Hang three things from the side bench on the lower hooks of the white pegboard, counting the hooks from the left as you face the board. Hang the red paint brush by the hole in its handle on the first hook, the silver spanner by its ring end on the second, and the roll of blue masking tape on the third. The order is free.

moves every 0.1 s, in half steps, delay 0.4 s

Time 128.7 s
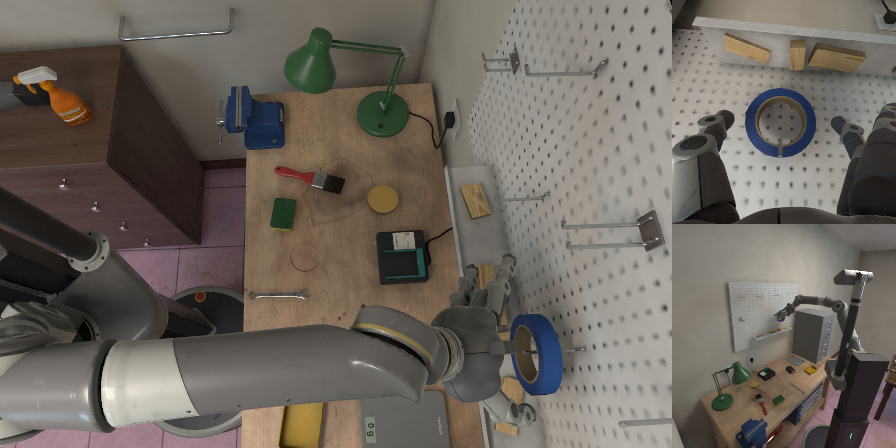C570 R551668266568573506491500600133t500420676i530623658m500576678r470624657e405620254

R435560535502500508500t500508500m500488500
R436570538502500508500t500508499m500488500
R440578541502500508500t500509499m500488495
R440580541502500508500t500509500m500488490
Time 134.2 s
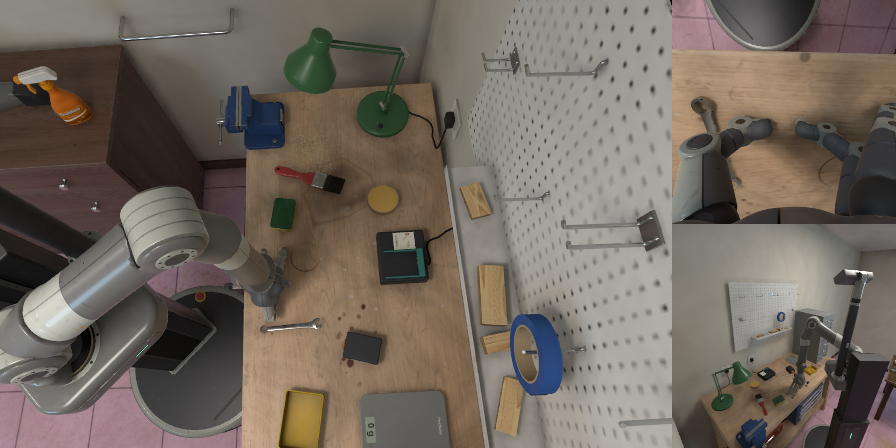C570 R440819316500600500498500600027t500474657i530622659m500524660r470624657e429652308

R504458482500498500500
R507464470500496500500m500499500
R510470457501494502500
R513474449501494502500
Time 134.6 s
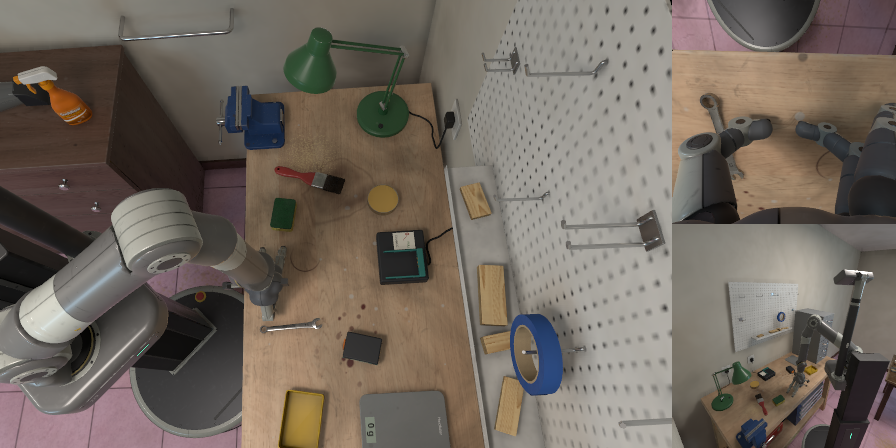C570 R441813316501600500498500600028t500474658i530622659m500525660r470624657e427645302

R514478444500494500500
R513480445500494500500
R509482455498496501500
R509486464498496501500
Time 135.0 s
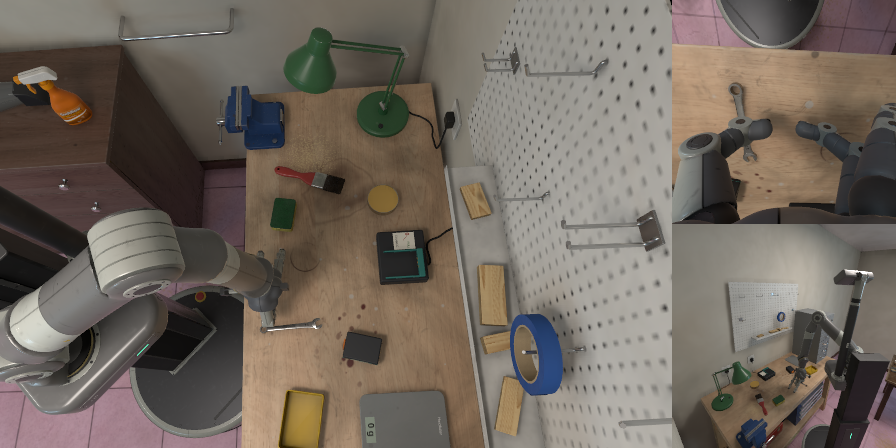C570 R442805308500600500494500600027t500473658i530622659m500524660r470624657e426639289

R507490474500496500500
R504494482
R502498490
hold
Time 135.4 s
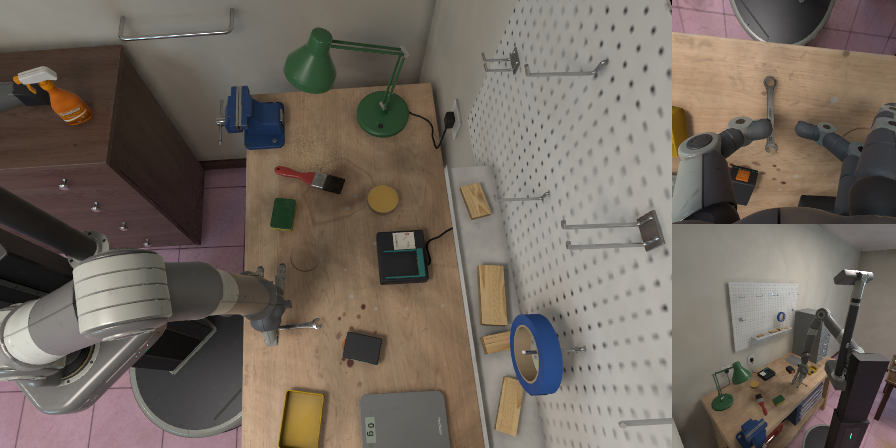C570 R445800297500600500490500599027t500473658i530622659m500524660r470624657e425636278

R500500500
hold
hold
R504514500
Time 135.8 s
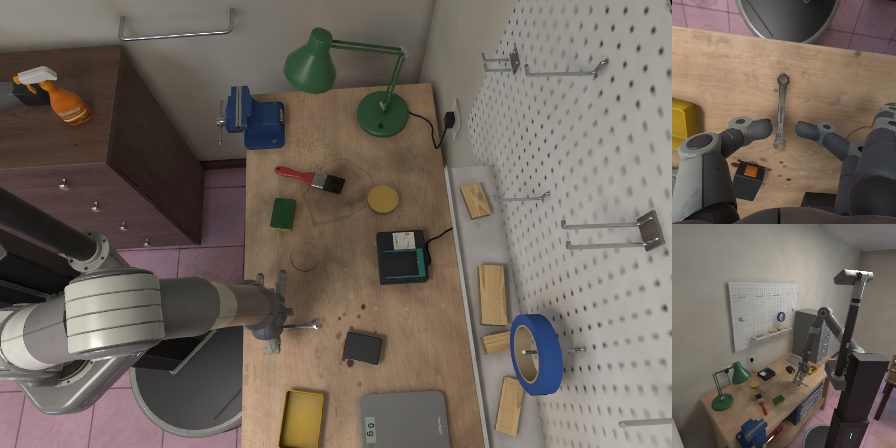C570 R446799294500600500489500599027t500473658i530622659m500524660r470624657e425635275

R511530499
R514544502
R516550501
R513548500
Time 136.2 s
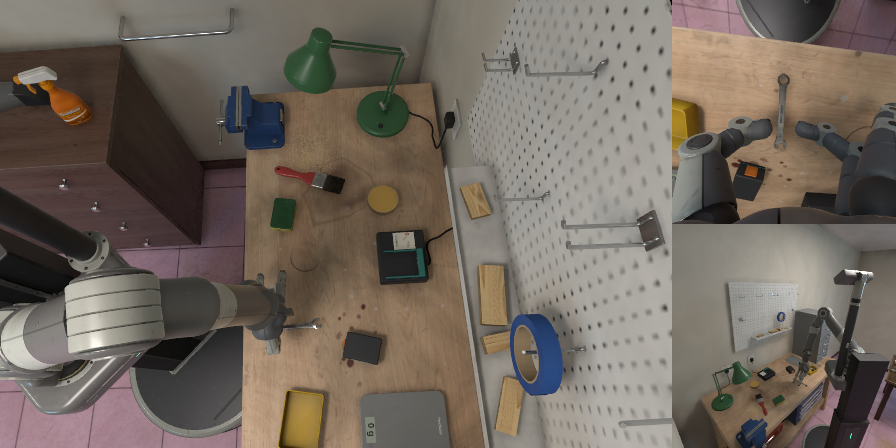C570 R446800294500600500489500599027t500473658i530622659m500524660r470624657e426636276

R509540500
R504532498
R500524500
R500520500
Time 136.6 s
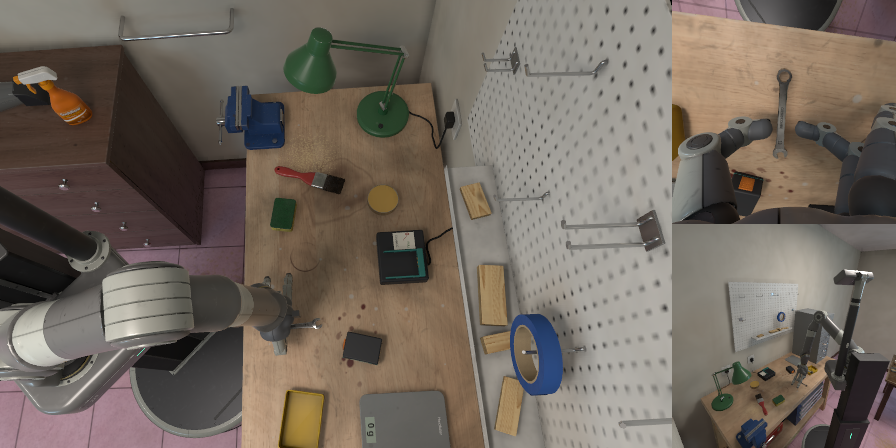C570 R449811294500600500489500599027t500473658i530622659m500524660r470624657e433645280

R500514500
R500510500
R500506500
R500504500
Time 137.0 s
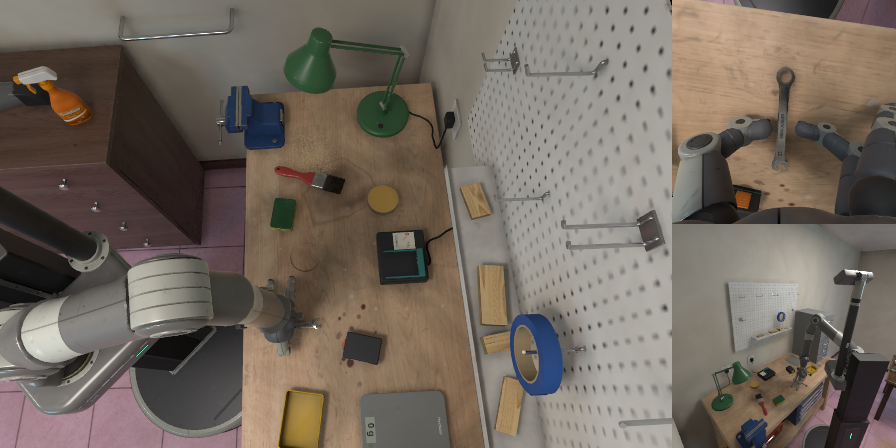C570 R450817294500600500489500599027t500473658i530622659m500524660r470624657e436651284

hold
Rm500501500
hold
hold
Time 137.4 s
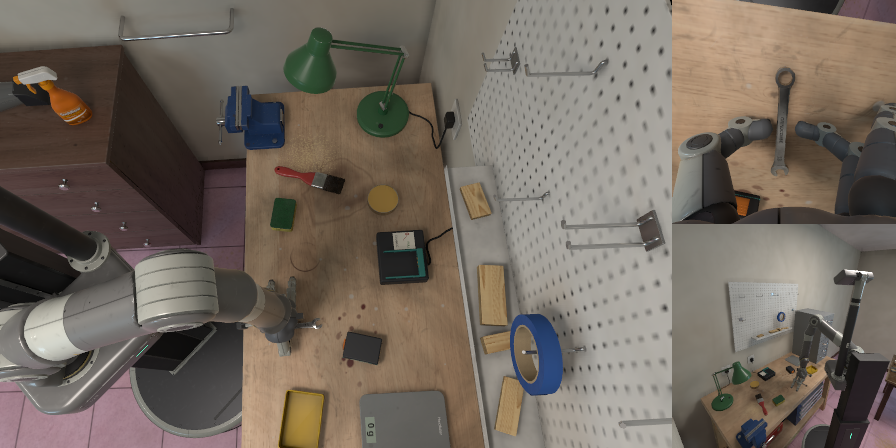C570 R450819294500600500489500599027t500473658i530622659m500524660r470624657e436652286

Rt500505500i500502498m500496500
hold
Rm500496500
Rt500503500m500496500
Rt500503500m500496500
Rm500496500
Rt500503500m500496500
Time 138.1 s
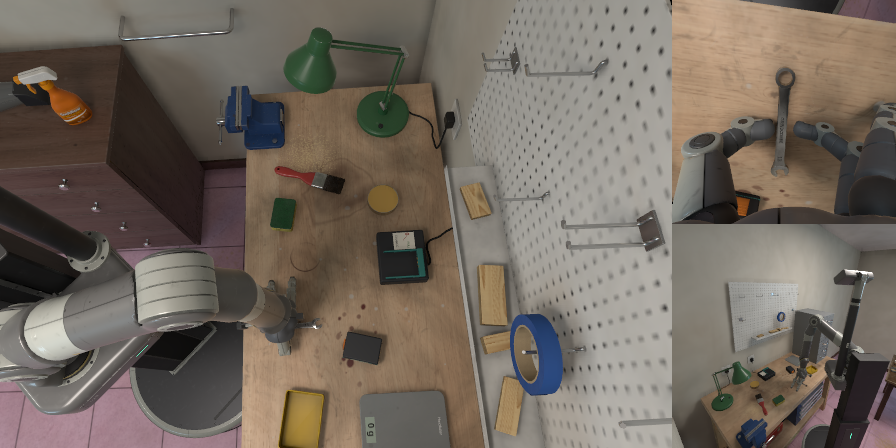C570 R450819294500600500489500599020t500477657i530622660m500521660r470624657e436652286

Rt500503500m500496500
Rt500504500m500496500
Rm500496500
Rt500504500m500496500
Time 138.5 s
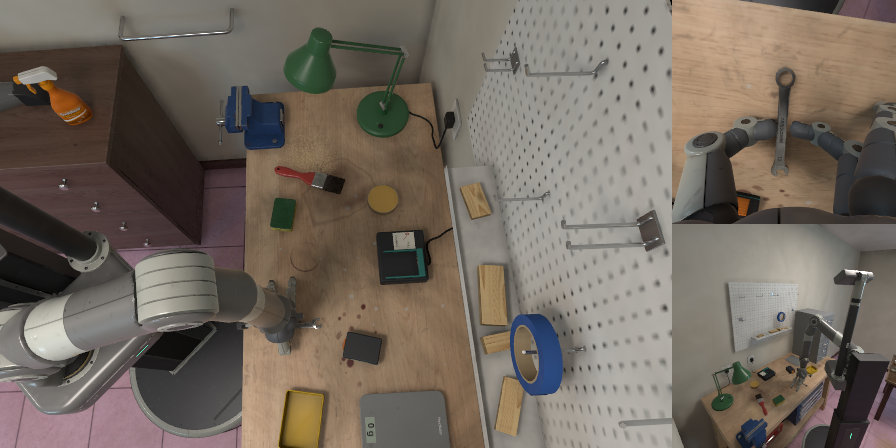C570 R450819294500600500489500599013t500480658i530622660m500517660r470624657e436652286

Rt500501499m500497498
Rt500501498i500501499m500496497r500497503
Rt500503498i500500499m500494497r500495504
Ri500499500m500495499r500494505
Rm500496499
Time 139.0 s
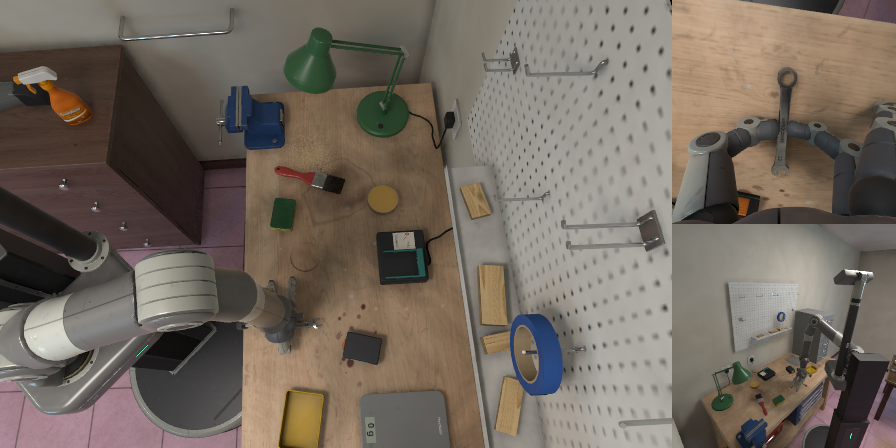C570 R450819294500600500489500599007t500483658i530621660m500513660r470624657e436652286

Ri500501499r500497502
hold
hold
R499496498
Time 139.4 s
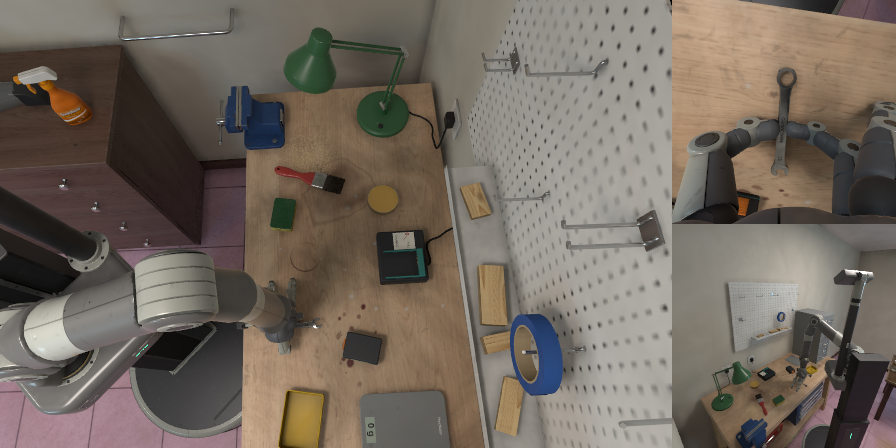C570 R450819294500600500489500599005t500483657i530618663m500512659r470619661e436652285

R499486498
R504468498
R508452498
R513440500500504500500
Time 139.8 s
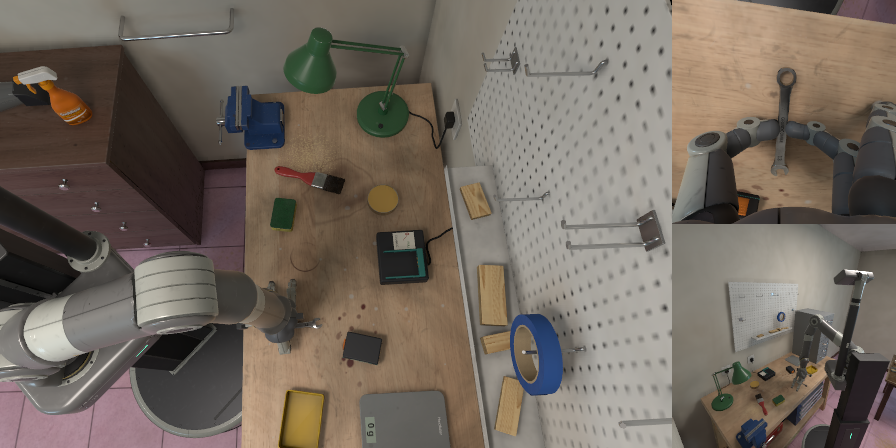C570 R450818294500600501489499599005t500483657i530617663m500512659r470617663e436652284

R518434500499508498500
R523436502499510498500
R526440503499514498500
R533448499500522496500
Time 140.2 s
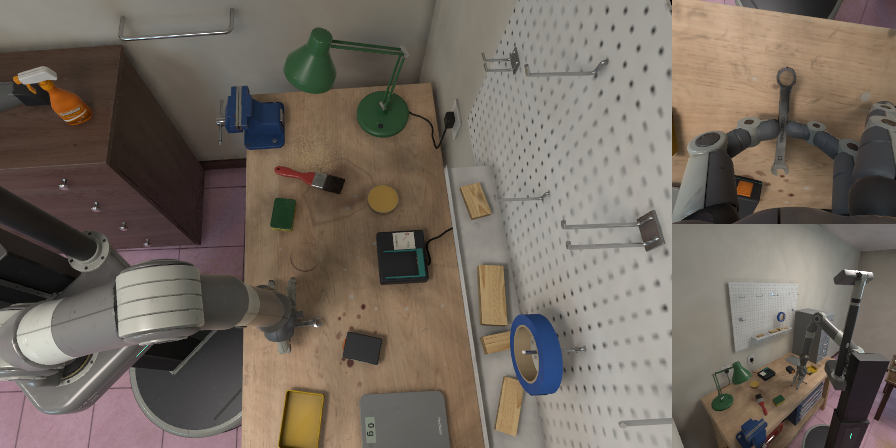C570 R452809294500600500490500599005t500483657i530616664m500512660r470617663e432644278

R538454499499526494500
R538460501500530491500
R540462500500534491500
R542464499500534491500
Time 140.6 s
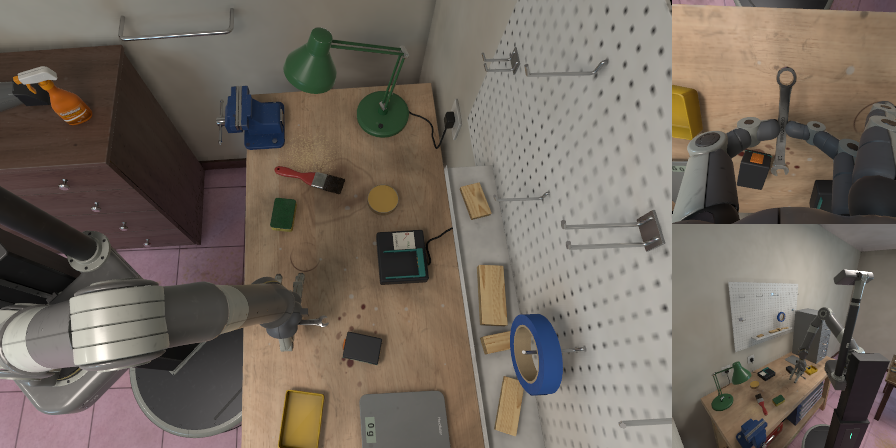C570 R457797294503600499499501600005t500483657i530616664m500512660r470617663e426637272

R542464499501534488500
R540464500501536488500
R541462502504536489500
R541462502504536489500
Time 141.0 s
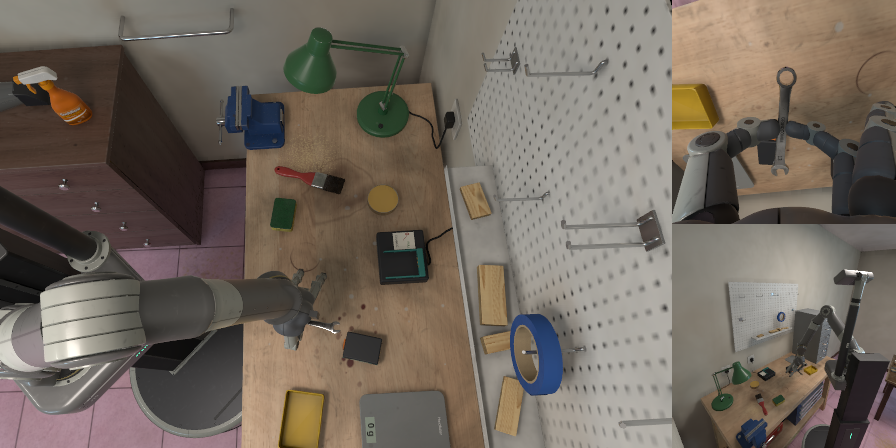C570 R466788294508600498523500597005t500483657i530616664m500512660r470617663e421631273

R539460503505534488500
R538458504505534488500
R538456504505534488500
R536458505508534489500
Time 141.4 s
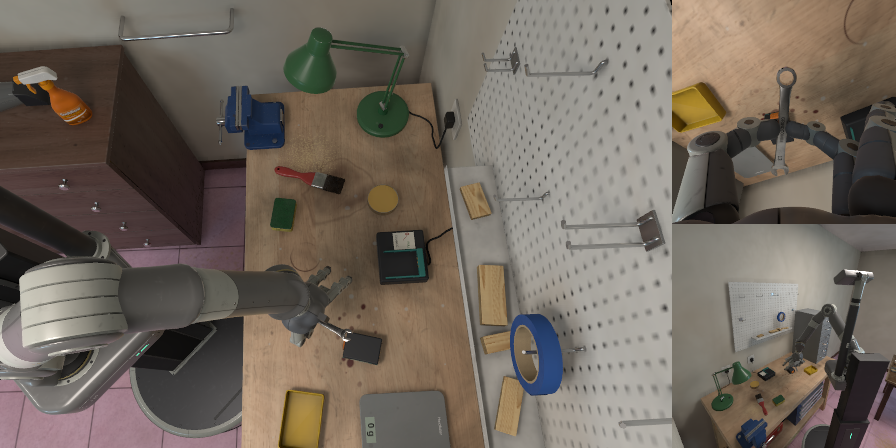C570 R475779294516599496549495587005t500483657i530616664m500512660r470617663e417627276

R537456506508534489500
R534454505508534489500
R532454506510534488500
R532452506510534488500
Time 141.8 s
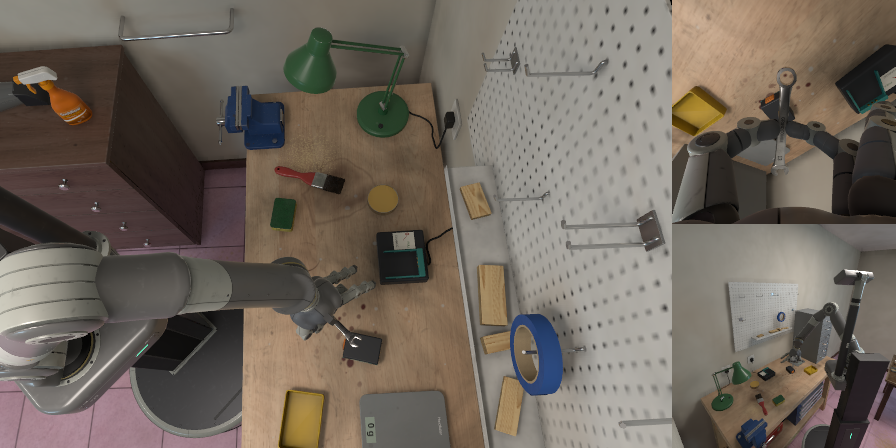C570 R485769295524597496572485568005t500483657i530616664m500512660r470617663e412623279

R532452506511534490500
R530450507513534489500
R530450507513532489500
R529448508513532489500
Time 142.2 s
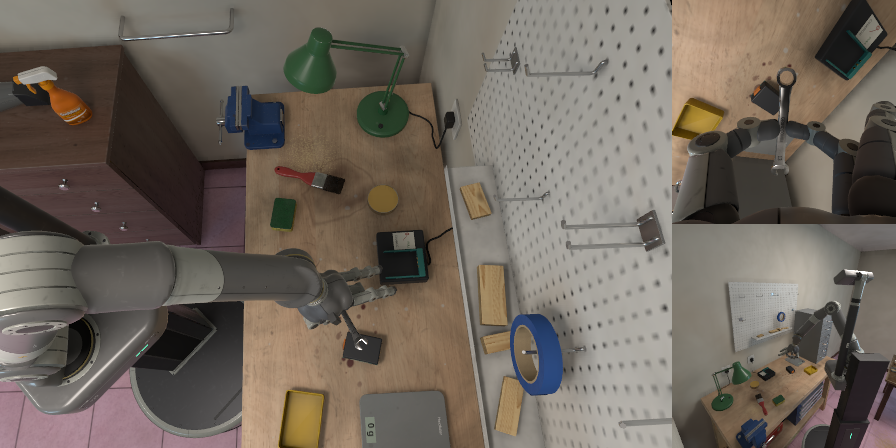C570 R492760297530595496584476548005t500483657i530616664m500512660r470617663e408621281

R527448509514532488500
R525446510514532488500
R524446508514532488500
R522446509517532489500
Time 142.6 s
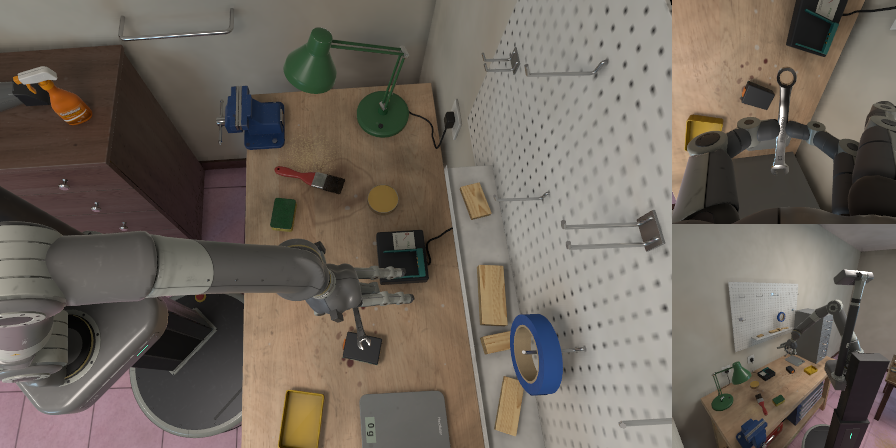C570 R499749298536593496591465522005t500483657i530616664m500512660r470617663e404618283

R523444511517530489500
R522444509517530489500
R521442510520530490500
R519442511520530490500
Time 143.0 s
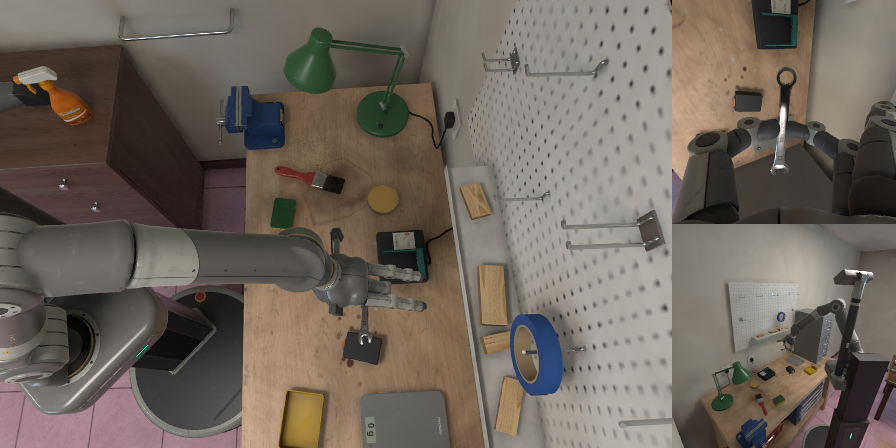C570 R505735301544590497589456490005t500483657i530616664m500512660r470617663e397615285

R516442510520530490500
R517440512520528490500
R514440511522528491500
R514440511522528491500
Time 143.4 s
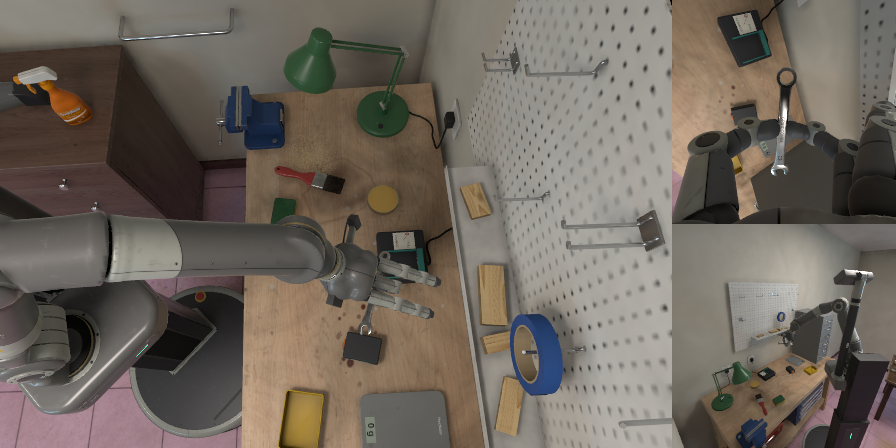C570 R510723303550586499580453463005t500483657i530616664m500512660r470617663e392613285

R512440510522528491500
R510440511522526491500
R510438511525526492500
R508438512525526492500
